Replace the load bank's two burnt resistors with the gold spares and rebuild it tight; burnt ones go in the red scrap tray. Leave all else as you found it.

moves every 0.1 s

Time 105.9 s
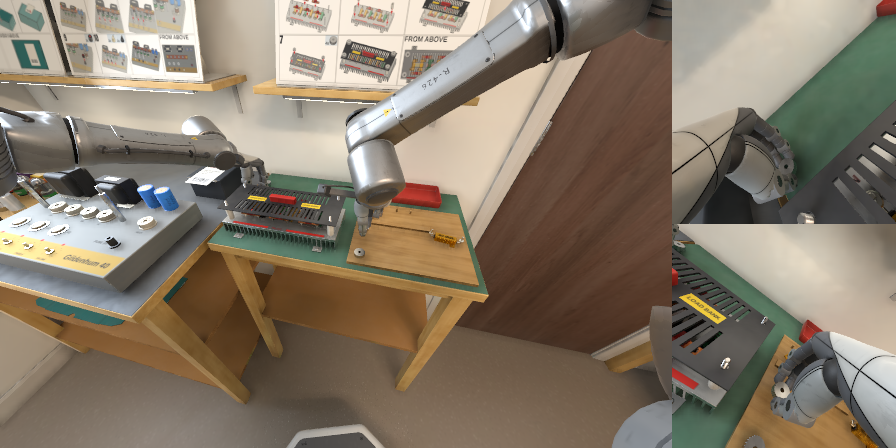C542 R518596354500600500523500597017t516535634i526569635m507569635r489547560e575487312 L435602408500600500461500408017t516465634i526432636m507432635r489454560e389526308 E495541

R501512498t501517495 L501501497t500499500i500501500m500501500
R501506498t500509497i499496499m500495498 Lt500501500i500499500m500499500
Rt500500499i499500500m501500500 Lm500499500
Rt500499500i500501500m500501500 Li500499500m500499500
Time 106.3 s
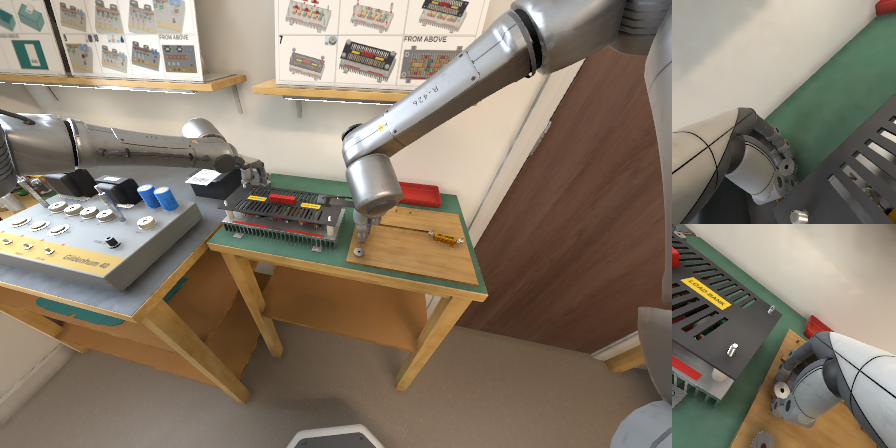C541 R518600354500600500523500597018t516534634i525569635m506569635r489547560e573489315 L435602408500600500461500408021t516468634i526430636m507431635r489454560e389526308 E495541

Rm500501500 Lt500501500i500499500m500499500
R501499499t500500501i500501500m500501500 L501498499t499504500i500495500m500495500r500500501
Rt500499500i500502500m500501500 Lt499506500i500494500m500494500r500502505
Rt499496500i500505500m500505500 Li500497500m500496500r500503507
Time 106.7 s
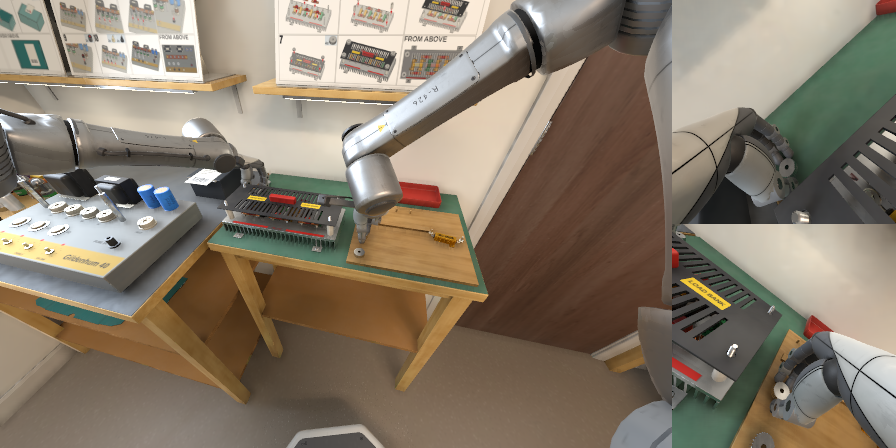C542 R518600354500600500523500597021t516533634i526571635m507571635r489547560e573489315 L435602408500600500461500408027t515470634i526427636m507427635r489454561e389526308 E495541

Ri500504500m500504500 Lt500502500m500499500r500502507
Ri500502500r500499503 Lr500501506
Rt500498500r500497506
Rt500498500r500497507
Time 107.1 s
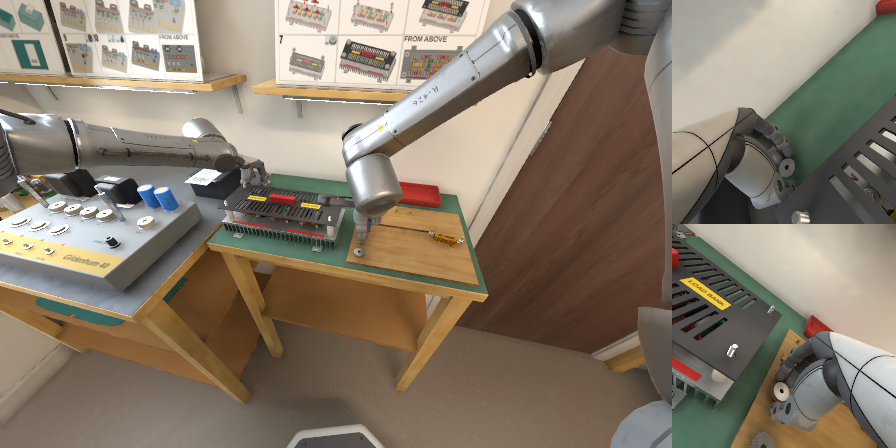C542 R518600354500600500523500597029t515529634i526575635m507575635r489545563e573489315 L435602408500600500461500408032t515473634i526425636m507425635r489457570e389526308 E495541

Rr500498507 Lr500500501
hold
Rt500499500r500500503
hold
hold
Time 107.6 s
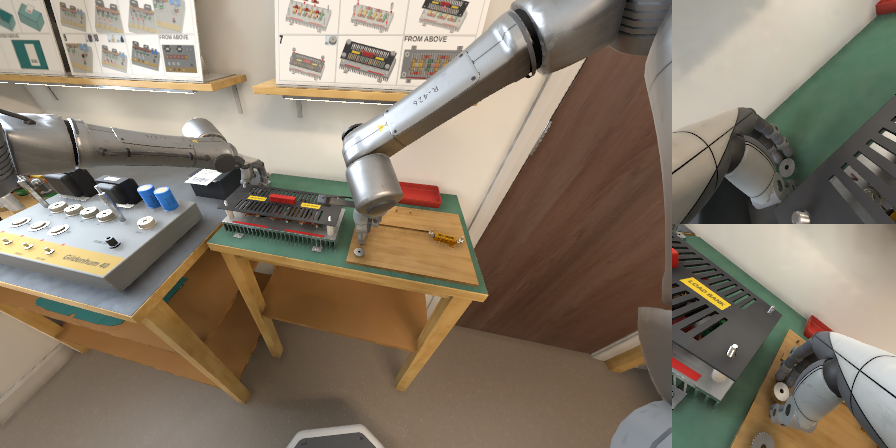C542 R517600354500600500523500597031t515527634i526575635m507575635r489543571e573489315 L435602408500600500461500408032t515473634i526425636m507425635r489457571e389526308 E495541

hold
R500499499
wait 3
R500498499 L501498499
R500495499 L501494499
R501484499 L501480499
R501472499 L501464498
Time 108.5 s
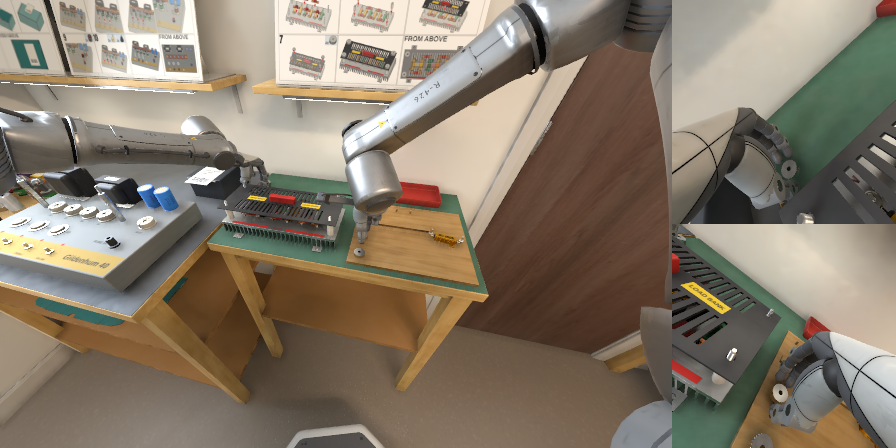C542 R517598354500600500523500597031t515527634i526575635m507575635r489543571e574488313 L435599408500600500461500408032t515473634i526425636m507425635r489457571e389525307 E495541

R501457498 L502446497e503479494
R504449496 L505438492t500498500i500504499m500502500e504473492
R515453487 L518448477500497500500t501495500i500505499m500505500e501469487
R527466479 L532466460500495500500t500499500i500502500m500501500e497470482
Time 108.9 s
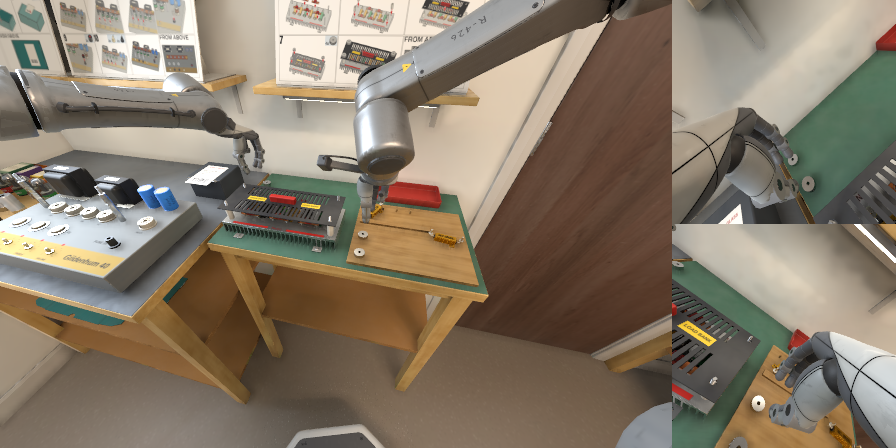C542 R518581353500600501523500597031t515527634i526575635m507575635r489543571e583480303 L437580406500600501461501408029t515472634i526428635m507426635r489457571e388513302 E495541

R530482477 L541483449500493500500t500494499i499503500m500502499r500500499e498473482
R525493481 L544491445499493500500t500499500i500501500m500501500r500500501
R514499489 L544497445499493500500t500497499i500502499r501500500
L541498448499494500500t501491498i500505499m500505499r500499498
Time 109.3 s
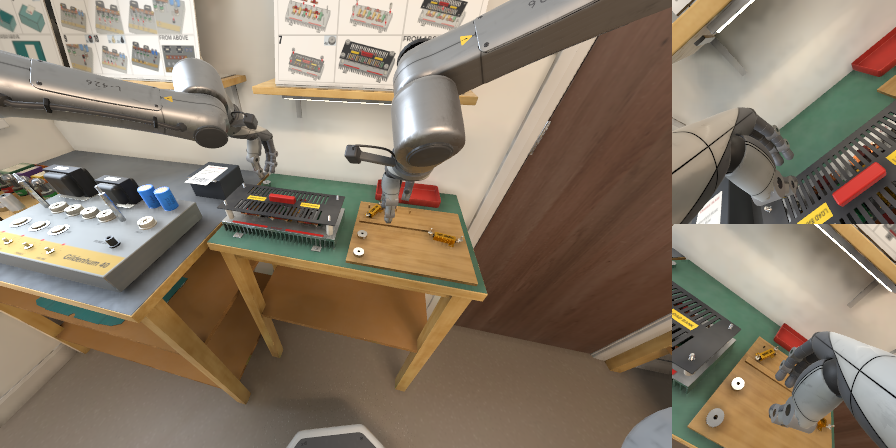C541 R529574345499600501523500597031t515527634i526575635m507575635r489543571e594478296 L455572384500600501471501404022t516468634i526431635m507429635r489457571e386503296 E495541

L534498457499495500500t500501500i500499500m501500500r500499500
L525498468499496500500t500496499i500502500m500502499r500500499e508490500
L514499482t499505502i500497501m500499501r500501501
L505500493
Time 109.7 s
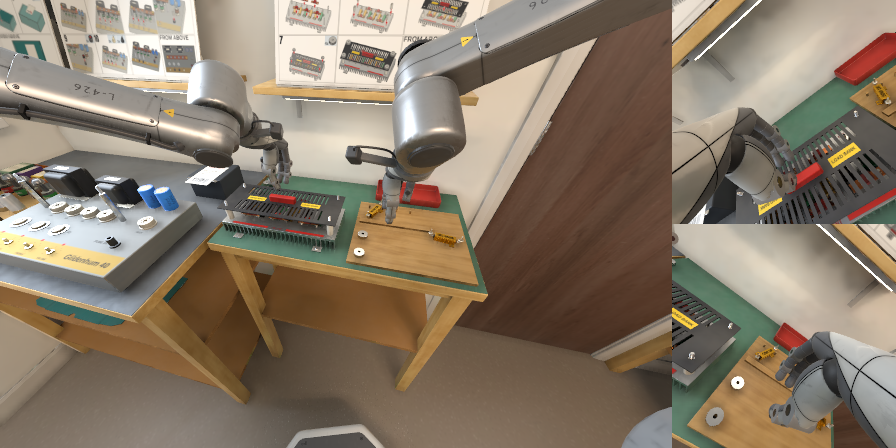C541 R529575345500600500523500597031t515527634i526575635m507575635r489543571e594478296 L466572370500600501477501403016t516464633i526433635m507431634r489456570e389499294 E495541

Lt499504501r500500501
hold
hold
hold
Rt500499501i500502501m500499499
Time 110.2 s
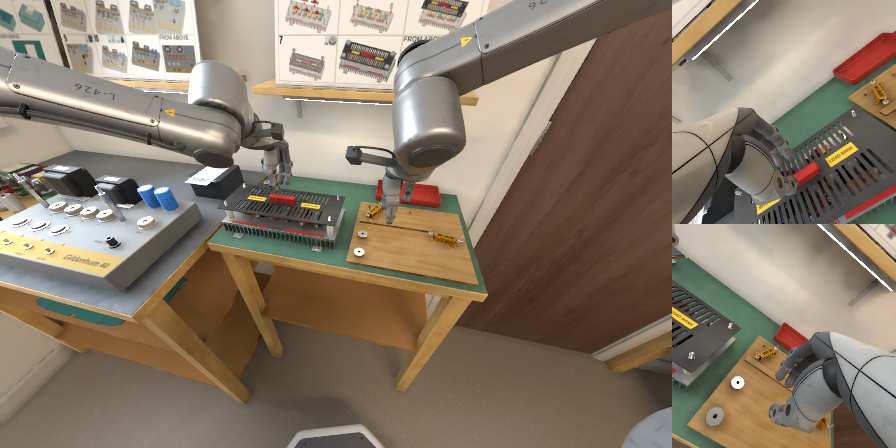C541 R529575345500600500523500597031t515527634i526575635m507575635r489543571e594479296 L466572370500600500477500403022t515469634i525430636m507431635r489457571e389499294 E495541

Rt498491502i498511503m499490494
Rt497479502i496524502m499477476
Rt495470499i493530499m500476459
Rt496473497i494524496m499487460
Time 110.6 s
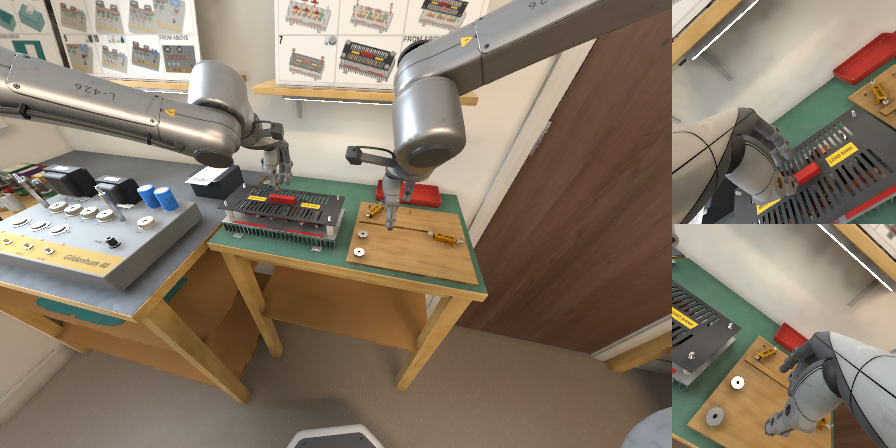C541 R529575345500600500523500597053t511506636i522600638m505551609r489543571e594479296 L466572370500600500477500403022t515469634i525430636m507431635r489457571e389499294 E495541

Rm501496473
Ri497505498m501498491
Rm501499494
hold
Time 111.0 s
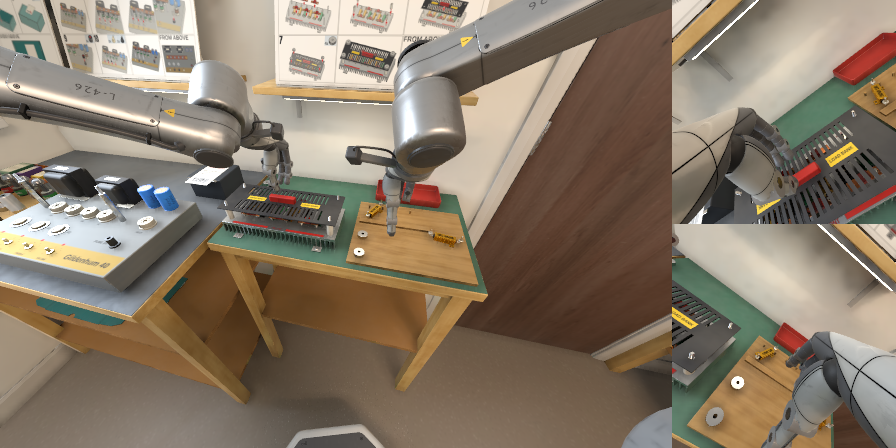C541 R529575345500600500523500597071t509490633i517609635m506547584r489543571e594479296 L466572370500600500477500403022t515469634i525430636m507431635r489457571e389499294 E495541

Rt501505500i500498500 L500504499
Rt502509501i500494501 L500513500
Rt502511501i500492500 L500520501
Rt502510500i500495498 L500521500
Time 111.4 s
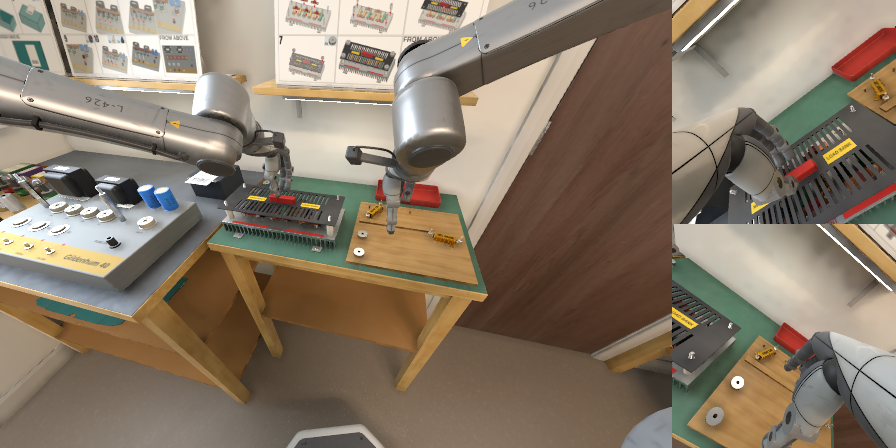C541 R529575345500600500523500597061t510497634i517602637m507547580r489543571e594479296 L466576370500600500477500403022t515469634i525430636m507431635r489457571e389502296 E495541

Rt502510500i500497498 L500516499t501496500i500504500m500504500
Rt502510500i500496499 L500510499t501494500i500505500m500505500
Rt502510500i500493500 L500506499i500506500m500505500
Rt502511500i500490500 Lt500498500i500506500m500506500
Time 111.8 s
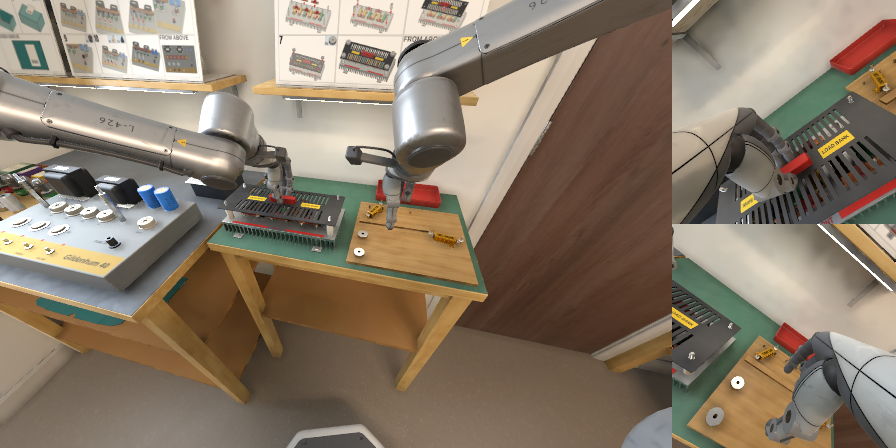C541 R529575345500600500523500597045t512510634i517596635m507547580r489543571e594479295 L466582370500600500477500403014t516465634i525434636m507435636r489457571e388505298 E495541

Rt502510500i500489500 Lt500501500i500506500m500506500
Rt501509500i499489500 Lt500496499i500502499m500502499
Rt501507500i499490500 Lt501487496i499503498m500503497r500500498
Rt501506500i500490500 Lt502480493i499505497m499505496r500500497
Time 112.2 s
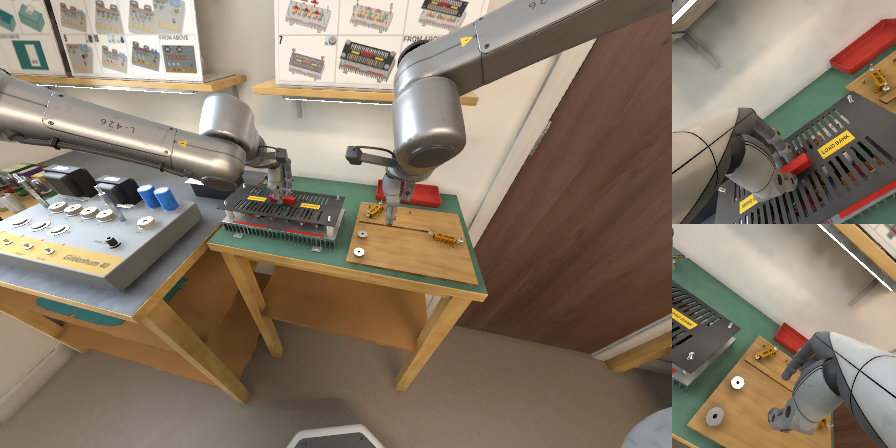C541 R529575345500600500523500597024t514523634i516581635m507547580r489543571e594479296 L466582370500600500477500403010t516464634i526438635m507438635r489456571e388505298 E495541

Rt501507500i500489500 Lt502481493i498507497m499507496r500500497
Rt501508500i500495500 Lt502483494i498509497r500500497
Rt500503500i500495500 Lt501483495r500500497
Rt500503500i500496500 L500498499t501483495r500500497
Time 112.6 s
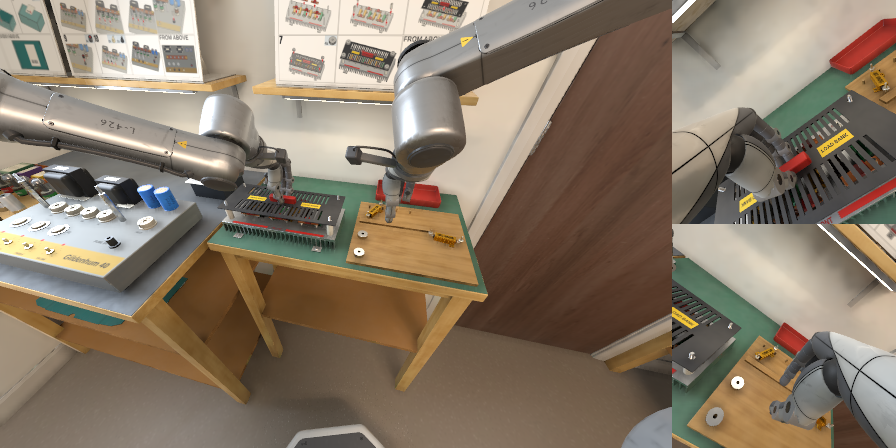C541 R529575345500600500523500597012t515531634i516572636m507547580r489543571e594478295 L466582370500600500477500403009t516462634i525437635m506437635r489456567e388506298 E495541

Rt500501499i501496499 Lt501483494r500500497
Rt500508498i501491498m500500498r500500498 Lt501483494r500499497
Rt500501500i500499500m500500501r500500501 Lt501483494r500499497
Rt500502500i500497500m499500500r499500500 Lt501483494
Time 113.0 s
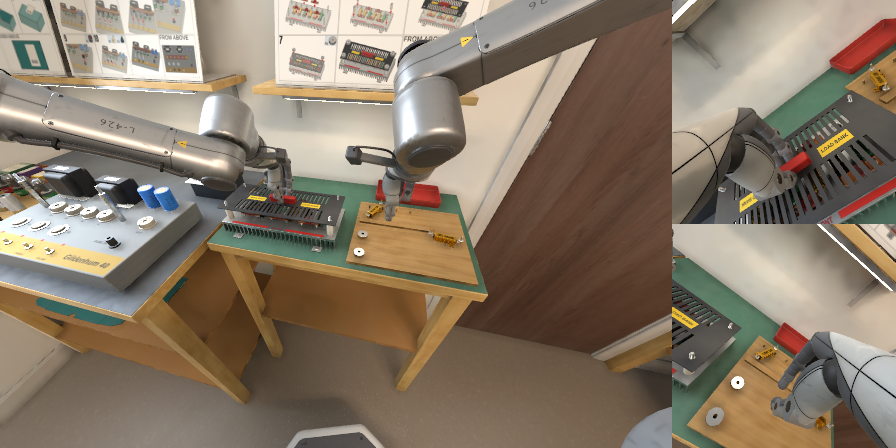C541 R529575345500600500523500597004t516536633i517565634m507547579r489543570e594478295 L466582370500600500477500403009t516462634i525437635m506437635r489456563e388506298 E495541

Rt499497501i499504501m500500501r500500501 L500498499t501483494r500499498
L499497499t501483494
Rt500499501 L499495498t501483494r500498499
Ri500501500 L500492498t501483494
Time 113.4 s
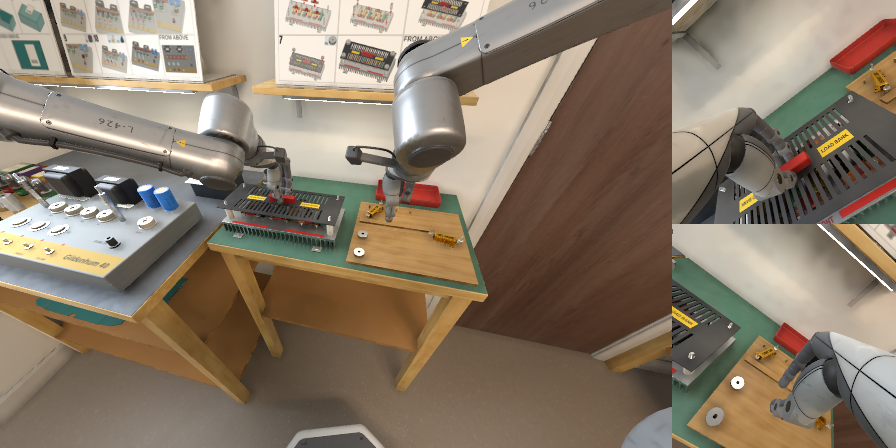C541 R529575345500600500523500597008t516533634i516568635m507547580r489543571e594478295 L466582370500600500477500403009t516462634i525437635m506437635r489455561e388505297 E495541

L500489498t501483494
L500487499t501483494e503492497
L500485499t501484494e503491496
L500483499t500484495e503491496
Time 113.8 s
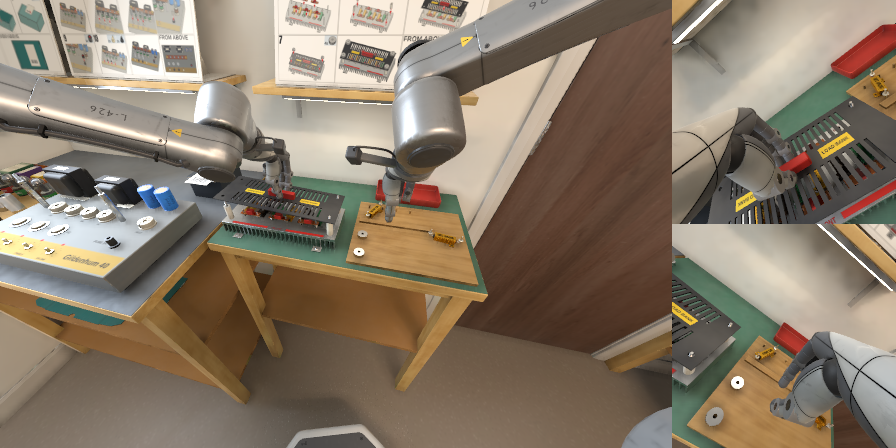C541 R529575345500600500523500597007t516533635i517568635m507547580r489543571e594478295 L466577370500600500477500403009t516462634i525437636m506437635r489453560e388502296 E495541

L499482499t500484495e502492496
L499487499t500484495
Lt500484494
Lt500484494
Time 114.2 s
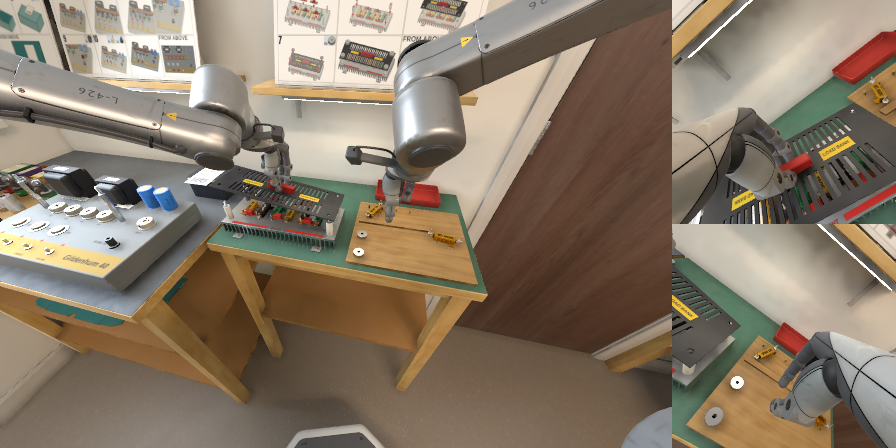C541 R529575345499600500523500597007t516533635i517568635m507547580r489543571e594478295 L466573370500600500477500403009t517462634i525437636m507437635r489453560e389500295 E495541

Lt500484494
Lt500484494
L501497498t500484494
L504496498t500484495
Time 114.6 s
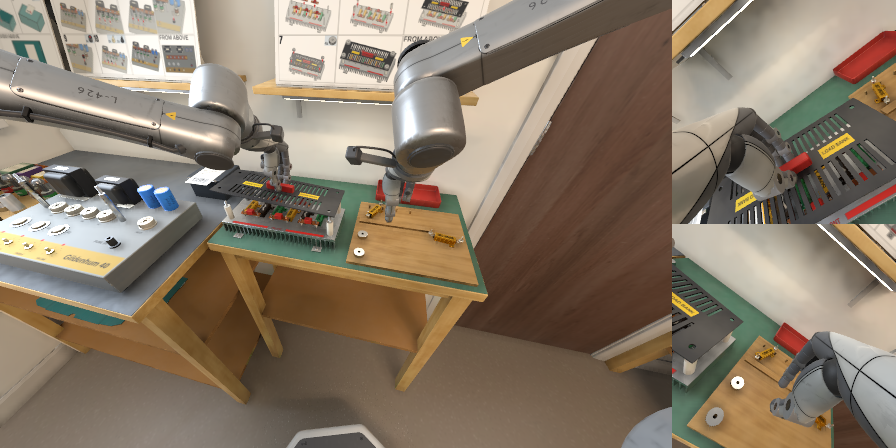C541 R529575345500600500523500597007t516533635i517568635m507547580r489543571e594479295 L466573370500600500477500403009t517462634i525437636m506437635r489453560e389500294 E495541

L503497498501500498500t500484495
L500498498501500496500t500484495m500508497
L497499498501500494500t500484494
L497498498501500494500t500484494
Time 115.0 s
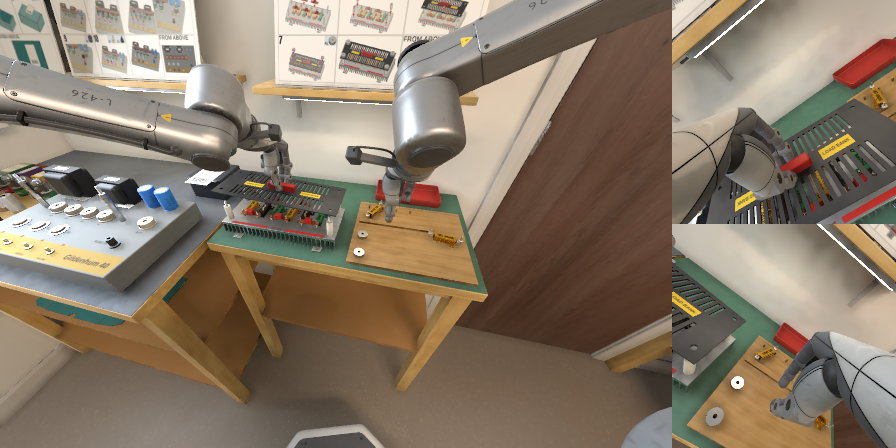C541 R529575345500600500523500597007t516533635i517568635m507547580r489543571e594478295 L466572370505600501477502403009t516462634i525437636m507437635r489453560e387501294 E495541

L497498498501500494500t500484494
L498499498501500494500t500484494
L498499498501500494500t500484494
L498498498501500494500t499484494
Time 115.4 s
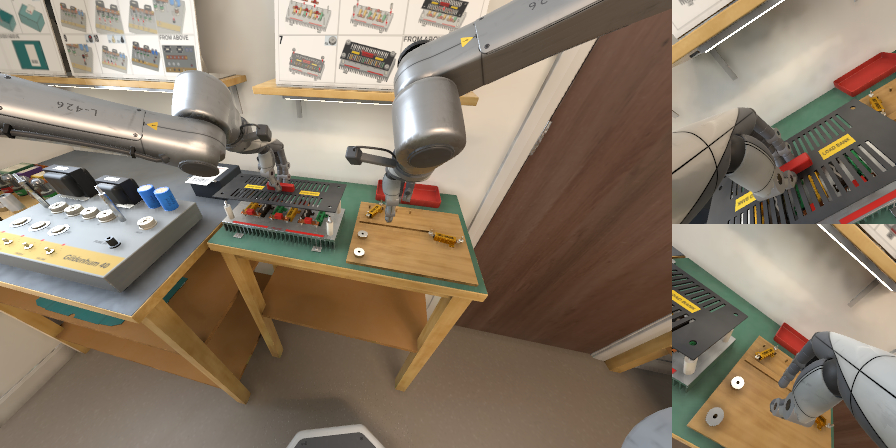C541 R529575345500600500523500597007t516533635i517568635m507547580r489543571e594479295 L466572370513599503477505403009t516462634i525437635m507437635r489453560e382504292 E495541

Lt499484495
Lt499484495
Lt499484495
Lt499483494
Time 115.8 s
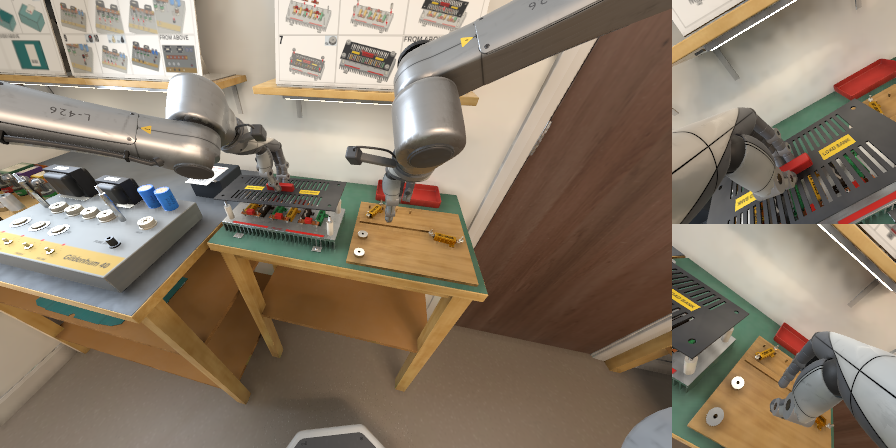C541 R529575345500600500523500597007t516533635i517568635m507547580r489543571e594479295 L466572369516599503478506403009t516463634i525437635m507437635r489453560e381505291 E495541

L501498501t499483494
L507498514501500501500t499483494
L516499530501499502500t499483494e527498524
L525499546501499503500t499483494e542498534
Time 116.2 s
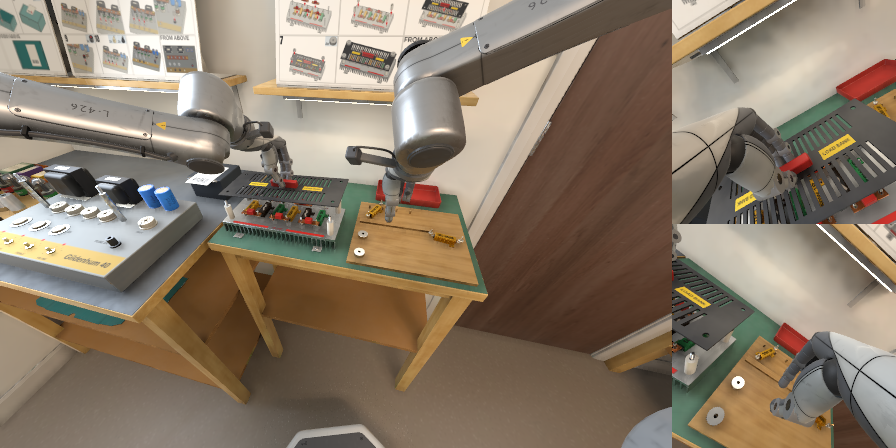C541 R529575345500600500523500597007t516533635i517568635m507547580r489543571e594479296 L468573376515599503478507403009t516463634i525437635m507437635r489453560e386505296 E495541

L530500556501499504500t499483494e551503539
L529510557501500504500t499483494e552512540
L524524552501500503500t499483494
L516541541t499483494
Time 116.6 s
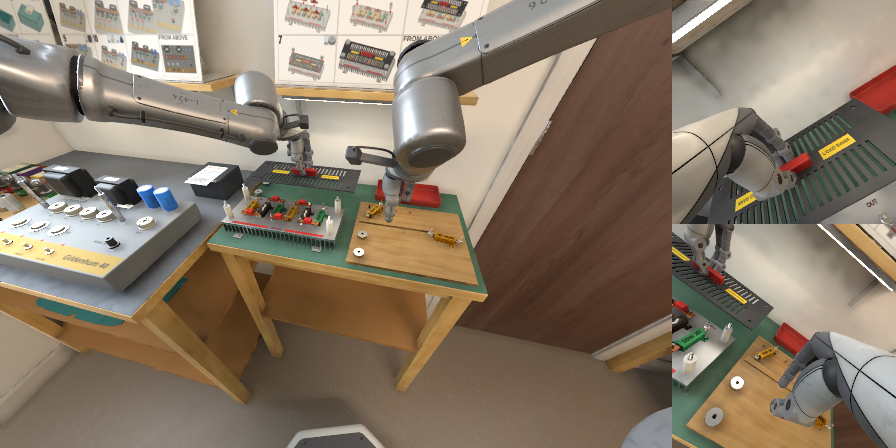C541 R529575345500600500523500597007t516533635i517568635m507547580r489543571e594478295 L479577398510599503478505403009t516462634i525437635m507437635r489453560e405509310 E495541

L509553528t499483494
L503551514t499483494e511536518
L501540505t499483494
L500523500t499483494
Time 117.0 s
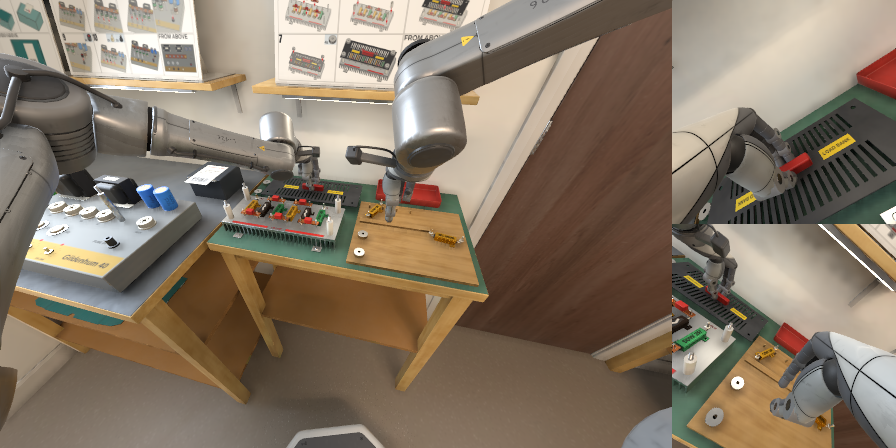C542 R529575344500600500523500597007t516533635i517568635m507547580r489543571e594478295 L482597406510599503478505403009t516462634i525437635m507437635r489453560e411522318 E495541

L499511498t499487496i499506498m499506498
L499503498t500496499i500502499m500502499
L500501499t500501500i500499500m501500500
Lm500499500
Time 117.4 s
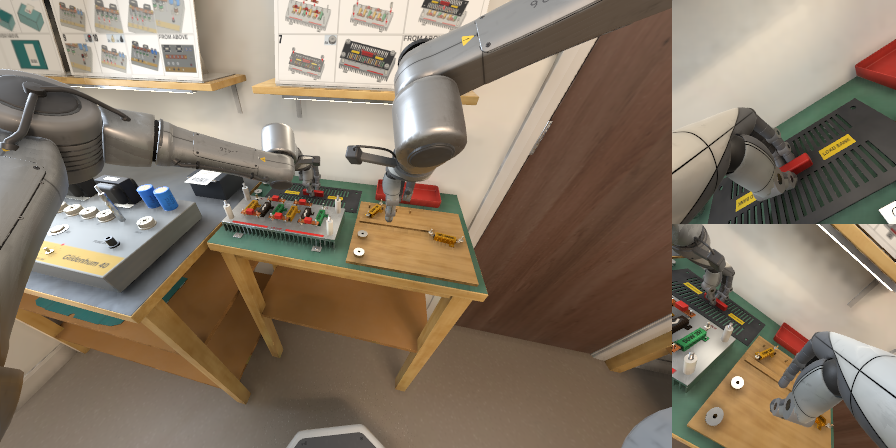C542 R529575344500600500523500597007t516533635i517568635m507547580r489543571e594478295 L482601406510599504478506403011t516464634i525436635m507436636r489453560e410525319 E495541

Li500499500
Lt500500499i500499500m500499500
Lt500502500i500497500m500497500
Lt499505500i500495500m500495500r500501503
R500499499 Lr500501506
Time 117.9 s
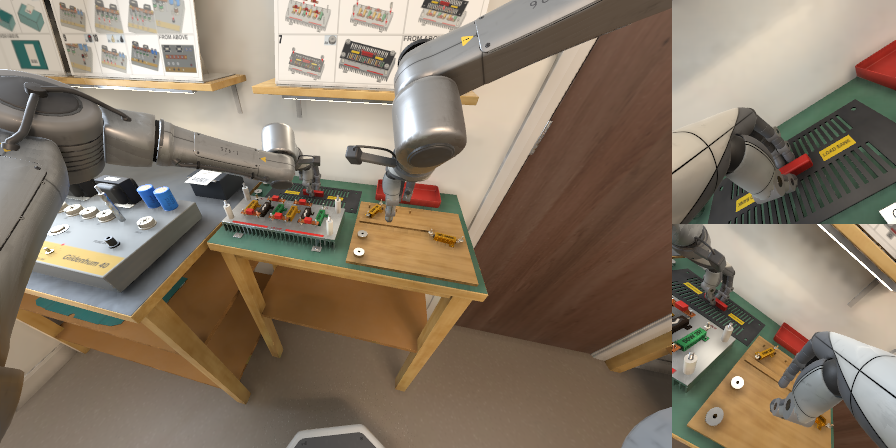C541 R529575345500600500523500597007t516533635i517568635m507547580r489543571e594478295 L482601407510599504478506403018t516467634i525433635m507433636r489454561e410525319 E495541

Lt500502500r500501506
Lr500501505
Lt500499500r500502504
Lr500502504
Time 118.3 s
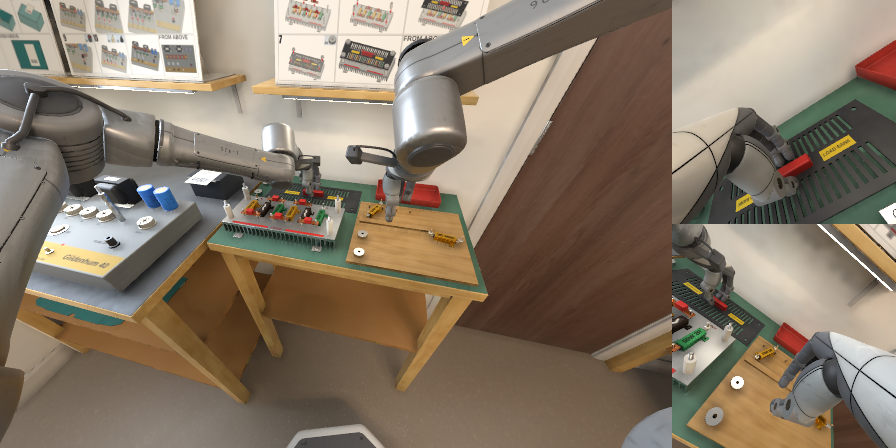C541 R529575345500600500523500597007t516533635i517568635m507547580r489543571e594478295 L482601406510599504478506403022t515469634i525431635m507431636r489456569e410525319 E495541

hold
hold
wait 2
L499499498
hold
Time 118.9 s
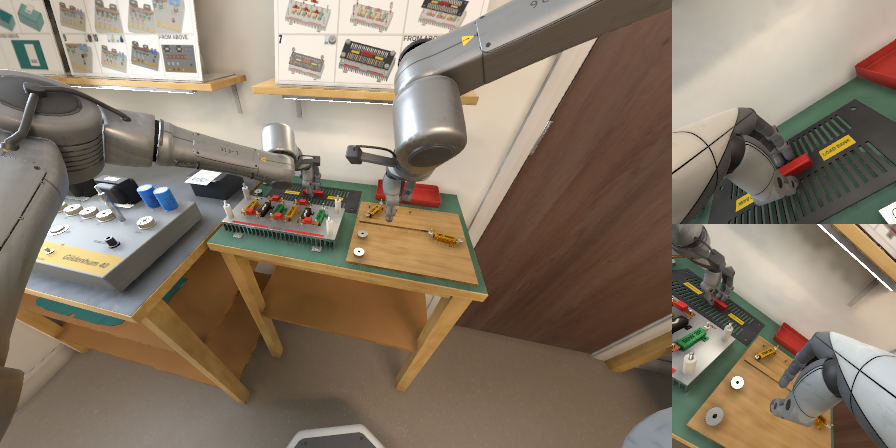C541 R529575345500600500523500597007t516533635i517568635m507547580r489543571e594478295 L481601406510599504478506403022t515468634i525431635m507431636r489457571e410525319 E495541

hold
L499499499
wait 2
L500498499
L500494499
L500481498
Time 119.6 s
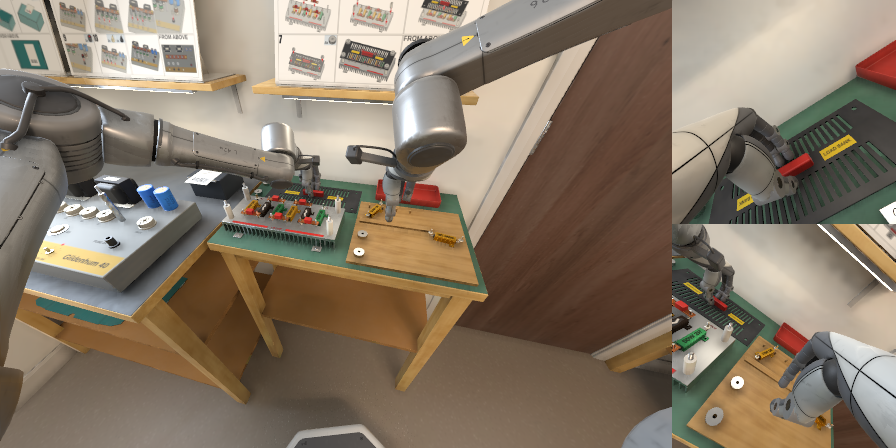C541 R529575345500600500523500597007t516533635i517568635m507547580r489543571e594478295 L481600406510599504478506403022t515468634i525431635m507431636r489457571e410524319 E495541

R498499499 L499467495e502478494
R486499502 L497452487
R470499506e467496515 L493444479500501501500m500501500
R453500511e451497521 L476451476501509501500t500499500i500501500
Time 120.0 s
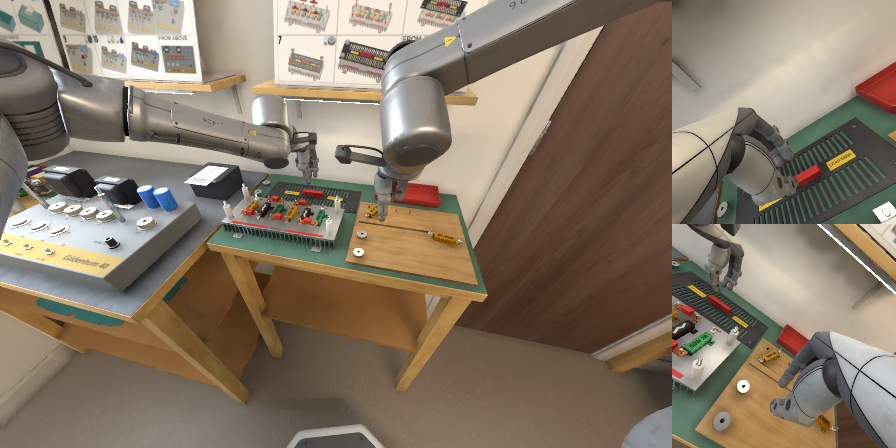C541 R523575346499600500523500597007t516533635i517568635m507547580r489543571e587478298 L480583402509599504478506403022t515468634i525431636m507431636r489457571e407513313 E495541

R441499515e443501523 L459464476501519502500
R435500516e441506523 L446478479500528503500
R435502516e441509521 L441486482501532503500
R440507515e443514520 L439490484501534503500
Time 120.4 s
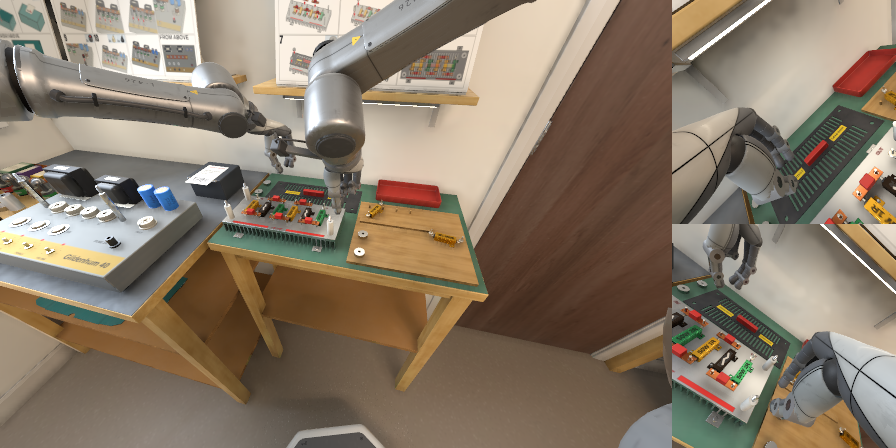C541 R499575353500600500523500597007t516533635i517568635m507547580r489543571e564479306 L461572394507600504446507416020t516468634i525432635m507432636r489457571e390509301 E495541

R447515513e448518519 L439491484500534503500
R466524509 L440491484500535503500
R486529504 L440491484500535503500
R499524500 L440491484499534503500
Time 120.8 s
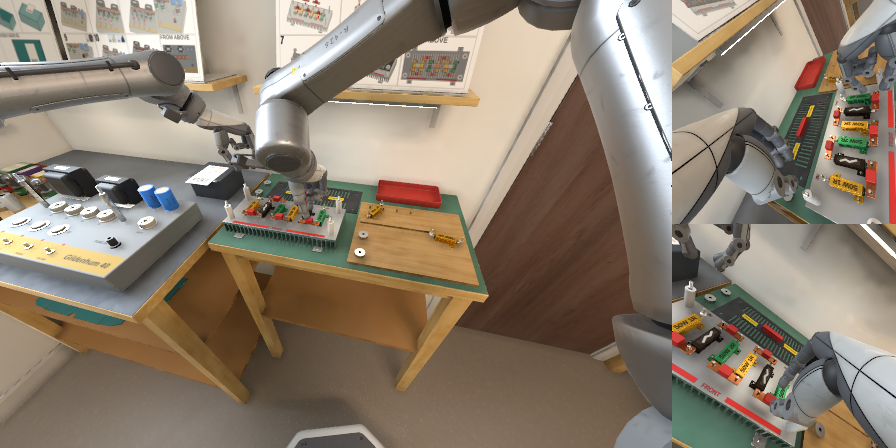C541 R484584357500600500523500597007t516533635i517568635m507547580r489543571e549485313 L436569388504600503413505451020t516467634i525432635m507432636r489457571e378520295 E495541

R502516499t501503500i500499500 L441491484499534503500
R502508499t501506500i500496500 L441492484499534503500e507514513
R501504499 L442493485498533502500e516508518
Rt501505500i500496500 L452494487498527502500
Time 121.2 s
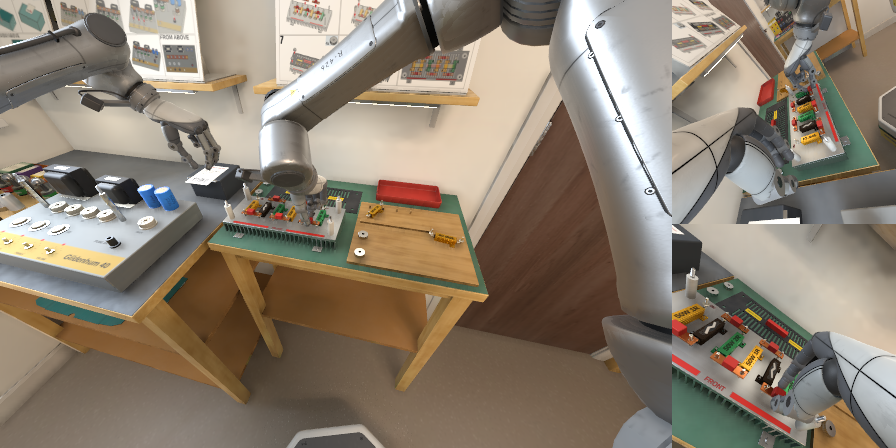C541 R484589357500600500523500597002t516538635i517565635m507547580r489543571e547488314 L411565382502600502400502496020t516467634i525432635m507432636r489457571e377525298 E495541

Rt500500499 L466495490498520502500
Rt500505498i500496499 L482498494498511502500
Rt501509497i501492497m500500497r500500497 L494499497
Rt501512496i502490496
